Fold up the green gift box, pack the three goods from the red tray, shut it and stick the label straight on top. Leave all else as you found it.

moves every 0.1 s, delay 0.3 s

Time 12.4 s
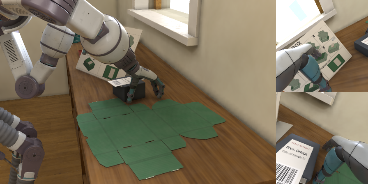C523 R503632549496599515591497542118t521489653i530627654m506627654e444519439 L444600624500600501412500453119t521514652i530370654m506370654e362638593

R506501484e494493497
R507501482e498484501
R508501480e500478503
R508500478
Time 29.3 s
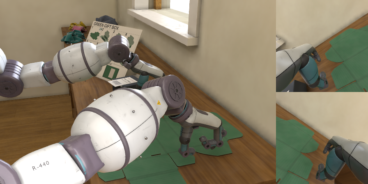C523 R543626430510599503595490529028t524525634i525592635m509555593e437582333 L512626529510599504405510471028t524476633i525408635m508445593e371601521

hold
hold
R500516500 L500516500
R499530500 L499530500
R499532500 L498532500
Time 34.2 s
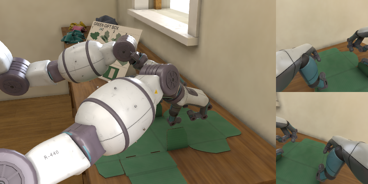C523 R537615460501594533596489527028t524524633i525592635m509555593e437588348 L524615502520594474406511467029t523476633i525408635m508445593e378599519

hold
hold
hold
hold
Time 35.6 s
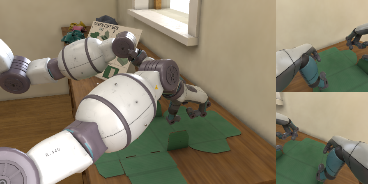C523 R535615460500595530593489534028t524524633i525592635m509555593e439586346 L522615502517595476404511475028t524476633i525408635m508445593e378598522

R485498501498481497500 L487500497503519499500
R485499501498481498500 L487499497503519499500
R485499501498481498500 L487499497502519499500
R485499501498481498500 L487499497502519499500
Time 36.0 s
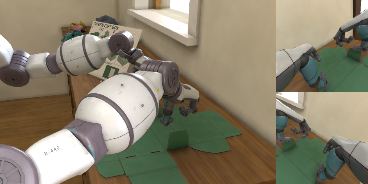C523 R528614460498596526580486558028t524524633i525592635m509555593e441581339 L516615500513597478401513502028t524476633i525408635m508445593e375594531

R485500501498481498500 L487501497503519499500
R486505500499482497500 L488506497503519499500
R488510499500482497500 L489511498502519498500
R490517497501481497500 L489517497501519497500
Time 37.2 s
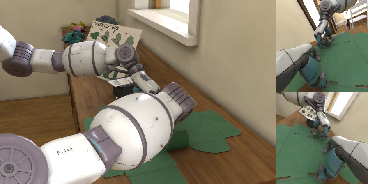C523 R517631460494598520519481596028t524524633i525592635m509555593e445577338 L506632498506598480430518569028t524476633i525408635m508445593e375588541

R512499499 L512500499
R508500499 L508500499
R501500499 L499499498
R488497500500498499500 L480496491
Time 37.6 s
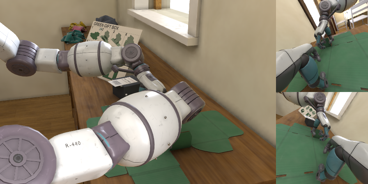C523 R522631460494598520519482596029t524524633i525592635m509555593e448575341 L511631498506598480430518569028t524476633i525408635m508445593e381586539

R478494501499496499500 L462492483501501500500
R479494506497493498500 L453494476502505500500
R487495511495490497500 L454498472504509500500
R492497514495488498500 L457504470505512500500e479502510
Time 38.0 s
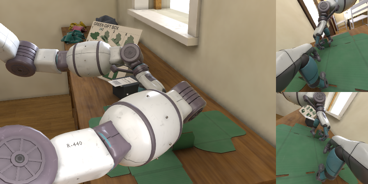C523 R521630460494598519517482597029t524524633i525592635m509555593e448575341 L507631495506598480430518569028t524476633i525408635m508445593e380587539

R493498514494487498500 L458505470505513501500
R492497513494487498500 L457504468505514502500
R492496512495487497500 L456503468505514501500
R491496512495488497500 L456503468505514501500
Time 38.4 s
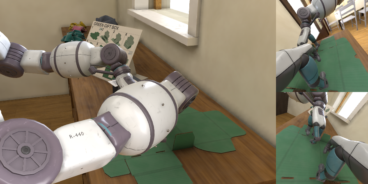C523 R515628464495599512502488599029t524524633i525592635m509555593e450573343 L488630483505599487440513579028t524476633i525408635m508445593e367590544

R492496513494488497500 L456504468506514501500
R492497514494488498500 L457504469506514501500
R493498512495488498500 L460504471505513501500
R495499507497493499500 L475502482503508502500
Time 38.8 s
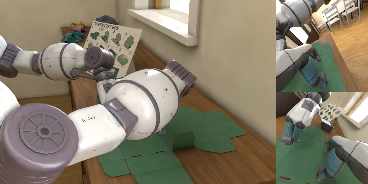C523 R511627469499600504483496599029t524524633i525592635m509555593e454571350 L469631470502600494456506590028t524476633i525408635m508445593e361590546

L491500493
R500500500 L500500499500501501500
R500501500500500500500
L501500500
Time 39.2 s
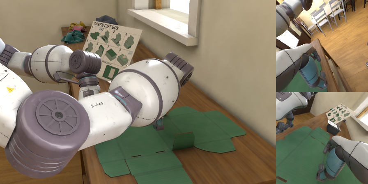C523 R509626473501600498470503596029t524524633i525592635m509555593e458568358 L455633461501600501470499595028t524476633i525408635m508445593e358591546

hold
hold
R500499500 L500499499
hold
L500499500
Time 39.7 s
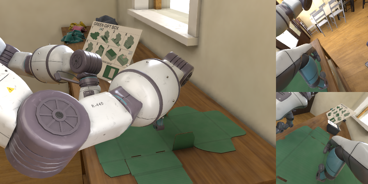C523 R509626473501600498470503596029t524524633i525592635m509555593e458568358 L455633461500600501470499596028t524476633i525408635m508445593e359591546

R499500500
hold
hold
Rt501499502i500502503m500500501
Rt501494510i500509512m499501514
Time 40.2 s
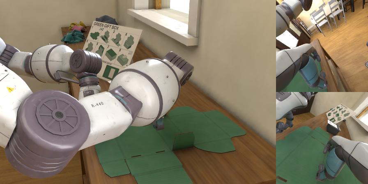C523 R509626473501600498470503596029t524524633i525592635m509555593e458568358 L455632460500600501470499596028t524476633i525408635m508445593e359591546

Rt500481519i501523519m498514539
Rt501470517i503529514m497550555
Rt498471508i506522505m498565544
Rt497483500m499551519
Ri502506499m500526502
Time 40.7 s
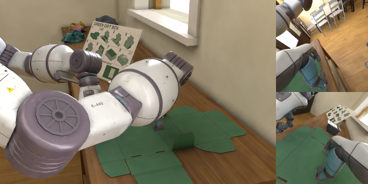C523 R509626473501600498470503596036t525520640i524599645m508554603e458568358 L455632460500600501470499595028t524476633i525408635m508445593e359591546

Rt499497499m500514499
hold
R500506501t500506501i500493501m500497500 L499505500
R499519503i500495501m500495500e498504504 L497515501
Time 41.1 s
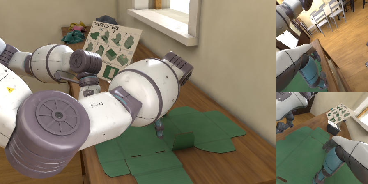C523 R509626473501600498470503596116t522488652i530628654m505621655e458568358 L455632460500600501470499595028t524476633i525408635m508445593e359591546

R497526504i500496500m500495500 L496520502500501500500
R498520502t499504501i500498500m500499500 L498516502
R500512501t499500500m500499500 L500510501
R500515499m500500501 L500508500
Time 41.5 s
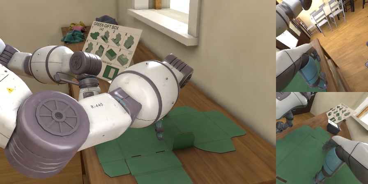C523 R509628473501600498471503596114t522491653i530625655m505625654e458569359 L455634460500600501470499595028t524476633i525408635m508445593e358591546

R500517499t500499500 L500507500
hold
Rm499501502
Li500499502
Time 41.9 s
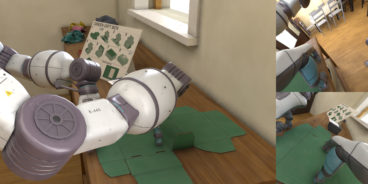C523 R508634474501600500470500595108t521494653i530623654m506622653e456571359 L454640461500600501471500596028t524476633i525408634m508445593e356592545

Rm499502503 Lt500500501
Rt501501500m499503503 L503503502
L508502503i500498503
Rm499504503 L512501504i499498503
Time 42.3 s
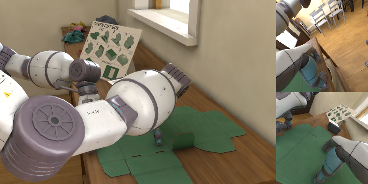C523 R508634475501600501470499596108t521493653i530623654m506621653e456571359 L454640461500600500471500596028t524476633i525409634m508445593e356592545

R501516498t501501500 L513501505
L511502505i499497502
Rt501501500m498505502 L509503504i499497502
L508503504
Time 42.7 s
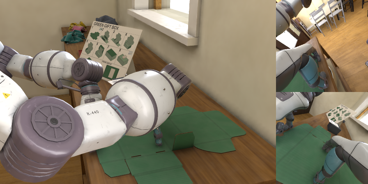C523 R508634475501600502470498595108t521493653i530623654m506621654e456571359 L456640461500600500471500596028t524476634i525409635m508445593e358592545

hold
Lt498500499i498497501
hold
Rt502501501m498505502
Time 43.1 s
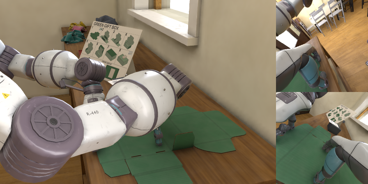C523 R508634474501600502470498595108t521494653i530623654m506621655e456571359 L458640462500600500472500596028t526476634i525409636m508445593e360592544

Lt497500500
Rm498506502
L505502503i498497501
Rt502500500 L505500503t496500500
Rm499506501 L505497503
L505493503500499500500i498497501
Rt502499500 L506490503
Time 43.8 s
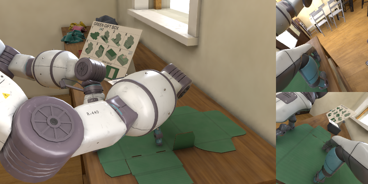C523 R508633474501600502470498595107t521495654i530623654m506622655e456571359 L458640462500600500472500596028t525476633i525408635m508445593e360592544

L507489503
Rt503499500m498506500 L508489504
L509489504i498499500
Rt503499500 L509490504t499501500i499500499
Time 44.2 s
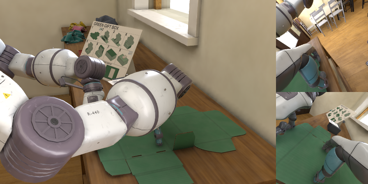C523 R508633474501600502470498595107t521495653i530623654m506622655e456571359 L458637462500600500471500596028t524475633i524407636m508445593e360592545

Rm498506501 L505493502t501500500i500502499
L501494501t502500500
L494495499
L488505497
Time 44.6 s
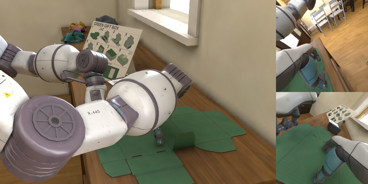C523 R509634475501600502470499595108t521494653i530623654m506622654e456571359 L461633463500600500471500596029t522476633i524406636m508445593e362590546

Rm498507502 L488524497
Rt503499500 L492532498
L498522500
Rm498507501 L504508501
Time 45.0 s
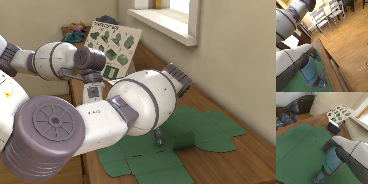C523 R509634474501600502470499595108t521494653i530623654m506622654e456571359 L458631462501600500471500596029t524475633i524407635m508445593e361590546

Rt502499499 L508504502
Rm497507501 L509502503500500500500i500501500
L506499503501500498500
Rt502499500 L504496502501500496500
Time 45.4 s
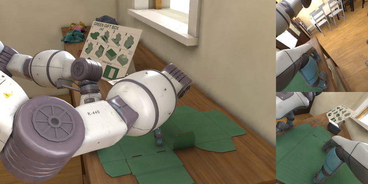C523 R509634474501600502470498595108t522494653i530623654m506622654e456571359 L456640461500600500471500596028t524475633i524407635m508445593e357592545

L503493501501500495500
L505491502502500494500
L507490502502500493500
L508489503502500493500
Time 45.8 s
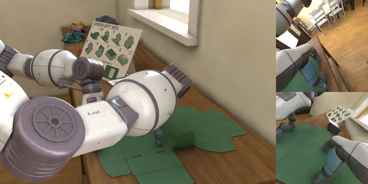C523 R509634474501600502470498595109t522493652i530623654m506622654e456571359 L458639462503600501471500596028t524475633i524408635m508445593e358592545

Rt502500501 L509489504503500492500
L513488505503500492500
L515488505502500493500
L514490504501500496500
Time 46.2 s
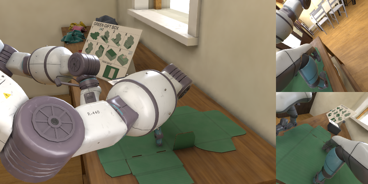C523 R508634474501600502470498595109t522493653i530623654m506622654e456571359 L460634463513599504471500596028t524475633i524408635m508445593e357591547

Rm498507501 L508496503500500498500
hold
hold
hold
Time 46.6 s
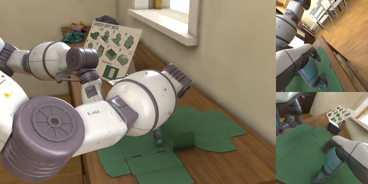C523 R508634474501600502470498595108t522494654i530623654m506622654e456571359 L466629464523597507471500596028t524475633i524408635m508445593e358590548

Rt501500499
hold
L503503502
L504504502
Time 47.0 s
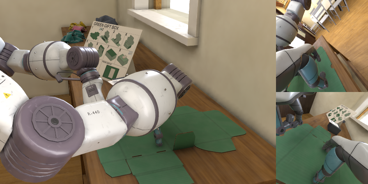C523 R508634474501600502470498595108t522494654i530623654m506622654e456571359 L466628464524597507471500596028t524475633i524408635m508445593e358590548

hold
hold
Rt501501501
hold
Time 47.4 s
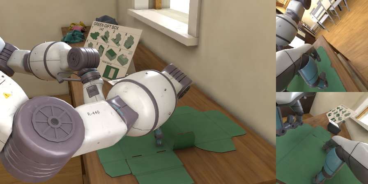C523 R508634474501600502470498595109t522493652i530623654m506623654e456571359 L467629465523597507471500596028t524475633i524408635m508445593e358590548

Rm498507502 L500502501499497502500
L498504501497491504500
Rt500501500 L497505501495486505500
Rm498507501 L495506500494485506500e484512490
L496505501494485506500
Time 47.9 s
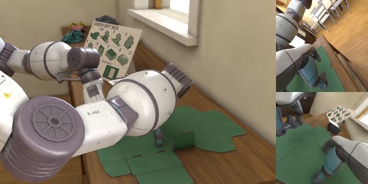C523 R508634474501600502470498595109t522493653i530623654m506622655e456571359 L466629465522597507468500595028t524475633i524408635m508445593e358590547

L495506500495484506500
L496506501495484506500
L495506501495485506500
L496506502495484505500
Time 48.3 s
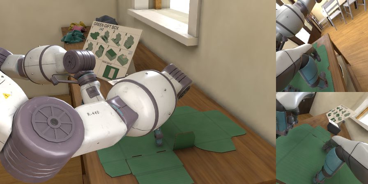C523 R508633474501600502470498595109t521494653i530623654m506623655e456571359 L463631464512599503447504585028t524475633i524408635m508445593e352594544

Rt500501501 L498507503496483502500
L500509504497483500500
L501509504498483499500
L501510504499483498500
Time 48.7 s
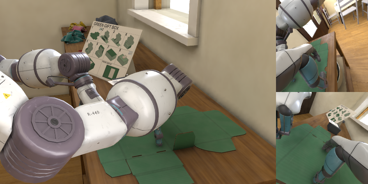C523 R509633474501600502470498595109t521494653i530623654m506623655e456571359 L461633464504600497428505570028t524475633i524408635m508445593e346598540

Rt500501500i500498500m499502500 L501510504500484498500
Rt500506501i500494501m500498500 L502511504500487498500
Rt500512502i500492502m500496501 L503513503500493499500
Rt500511502i500495501m500496501 L504513502
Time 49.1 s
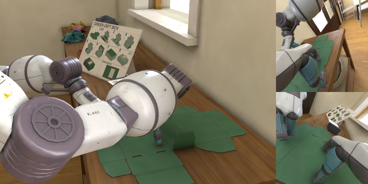C523 R508633474501600502470498595108t521494654i530622655m506623655e456571359 L460636466507600495413508549028t524475633i524408635m508445593e337603533

Rt500507501i500498500m500498501 L507509502
Rt500505501i500499500 L508505502
Rt500503500i501500500m500499501 L509504503
Rt500502500i500501500 L509504503
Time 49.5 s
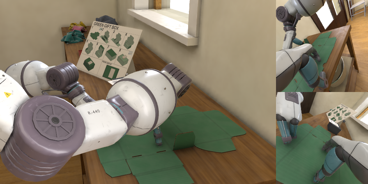C523 R508634475501600501470499596104t521496654i530618655m506621654e456571359 L461640467508600496409509541028t524475633i524408635m508445593e333606528

Rt501501500m500500501 L510505503t498500501
Ri500502500 L509505503
Rt501500500 Lt495497500
hold
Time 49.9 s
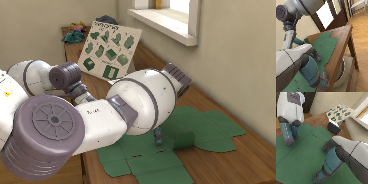C523 R508634475501600501471499596104t521495654i529619655m506622653e456571360 L463639467508600496409509541030t527478633i524408635m508445593e335606528

Lt493496499
Lt493495499
Rt501499500i501503499 Lt492495499
L507506502t492494499
Rm500500501 L507505502t491494498
L505503502499501498500t493495498
L504501502499501497500
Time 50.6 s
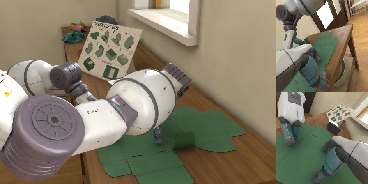C523 R508634475501600501471499596105t520495654i529619655m506622653e456571360 L463639467508600496409509541031t528478634i524408635m508445593e336606528

L504499503499501496500t493495498
L505497503499501496500
L505495503
R499516497496500501500 L505494502
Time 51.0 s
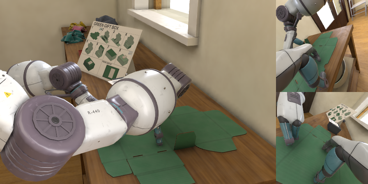C523 R509634475502600501471500596107t520494653i530622654m505622653e456571360 L463639467509599496409510541029t524476634i524408635m508445593e335606528

L506494502t495495497
L506493503
L507492503
L507493503
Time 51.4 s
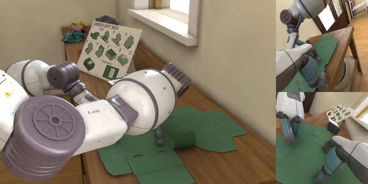C523 R509634475502600501471500596107t520494653i530622654m505622653e456571359 L464637467513599495410514541028t523476634i524408635m508445593e333606528

Lt496496497
hold
hold
L508495503
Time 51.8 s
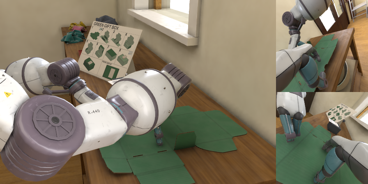C523 R509634475502600501471500596107t520494653i530622654m505622653e456571360 L464634467513599495410514541028t523475634i524408635m508445593e334606529

L510491504
L512488504
L512489504t496497497
L512490504
